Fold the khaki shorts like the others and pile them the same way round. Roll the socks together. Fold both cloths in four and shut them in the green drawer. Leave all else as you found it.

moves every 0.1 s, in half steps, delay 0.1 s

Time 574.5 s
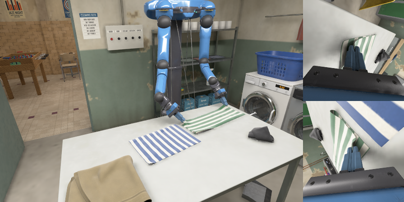C522 R550651519571564470439577520002e517572605 L644652578535571439538430440002e622584690

R500502502
hold
hold
R502498500500500500510 L502498498500500500510
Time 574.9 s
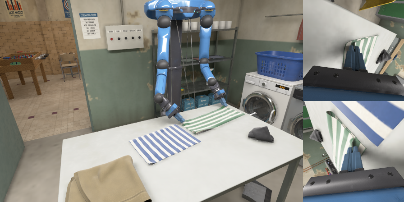C522 R549653519571564469441577523002e517572604 L644654579536571439537429440002e622584689

R504496499500500500516 L503496496500500500516
R504494499 L503494496
R502492498 L503492496
R495494503 L499494504
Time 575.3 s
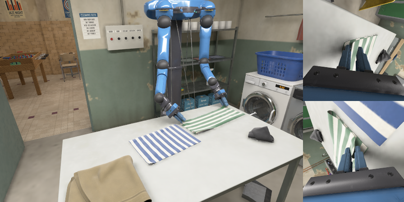C522 R550652519571564469441577523018e517572605 L645653578536571439537429440018e622584689

R489494506 L494496511
R480494509 L489494518
R476492512 L486490522
R471486513496496501500 L485488528500500500503
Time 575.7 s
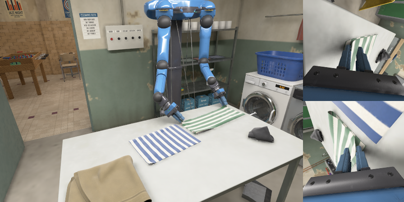C522 R547651521571564469440577523018e517574607 L643651581536571439537429440018e621584691

R471482513489490504503 L485482528500498502500
R484484511482484507500 L495478517499488508500
R496486509478480508504 L508474503496478513505
R503486509478478510500 L513468496497476516500
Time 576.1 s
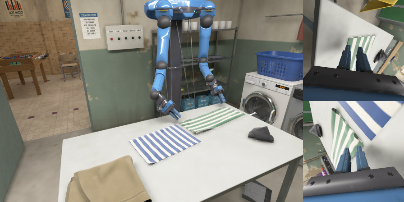C522 R542647523571563469436576509021e515576612 L641647585537572441544430443018e622584697

R504484511478478510500 L515462495497476516507
R504480511478478510500 L517460495497476516500
R501480514478478510500 L517458495497474516500
R501480514476478510500 L519456495495474517500
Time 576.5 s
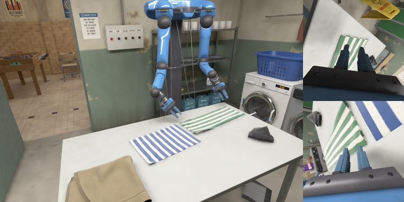C522 R543643526571564470430570485022e516578616 L644639584538575446562436455025e621584696

R503482515476480508503 L519458495495476517503
R503484515478480508500 L517464495497476516500
R504486513478478510504 L517470495497474516500
R502488511478478510500 L517474495497476516500
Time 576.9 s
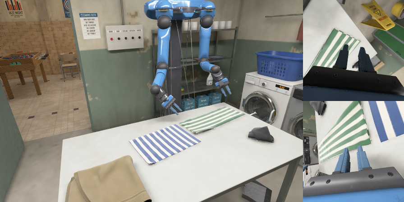C522 R543639529571564471430560462025e517579621 L648630583538578451577444471028e621584692

R502490513478478508500 L515478497497476516504
R502490513478478508500 L515478497497476516500
R502490513478478510500 L515480495498476514500
R502490513478478510500 L515482497498476514500
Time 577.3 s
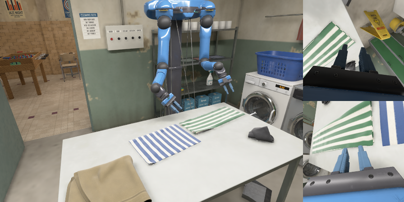C522 R544637531571565471434546440026e518580624 L652625582537582456588454487032e622584688

R504492513478478508503 L515482497497476516503
R504494513478478508500 L515482497495478515500
R502492513476478510504 L515482495495478515500
R502492513476478510500 L515484495497476516500
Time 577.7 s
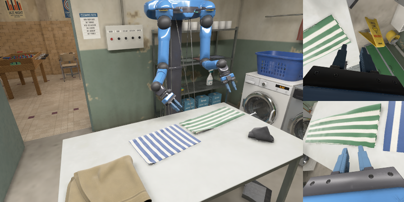C522 R544635534571565472443529423026e519581627 L655621581535585460593464505035e623583683

R502492513478478510500 L515484497497476516503
R502494513478478510500 L515484497497476516500
R502492513478480508500 L515484495498476514500
R502492513478480508500 L515484495498478514500
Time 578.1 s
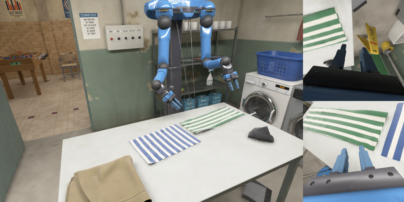C522 R545634537570566473456510411030e519582630 L659618580531588464594476523038e624583678

R502494511480480509503 L513486496498480514500
R503496507487486506500 L507490497499488508500
L502498500500496502503
L500500500
